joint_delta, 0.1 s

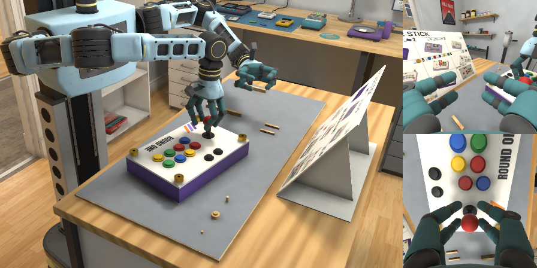R joints 107 -2 -103 69 -71 88 68, 479 53 119, 1 -8 -100, -100 1 -1, 25, tips 18 -21 131, 19 20 131, -19 22 132, -19 -23 132. L joints 100 93 -118 118 -147 -17 -44, 529 269 178, 78 -63 -7, -63 -78 0, 39, tips 18 28 112, 19 -28 112, -19 -27 112, -19 27 112. Torso joints 653. Base. Camera 1082 -743 679, -52 68 -52, 78 63 3

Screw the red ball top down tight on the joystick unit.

R510493485492544498837501t500500499m500490497r500510497 L500500500499500500500499t500500500i500500500m500499500r500500500
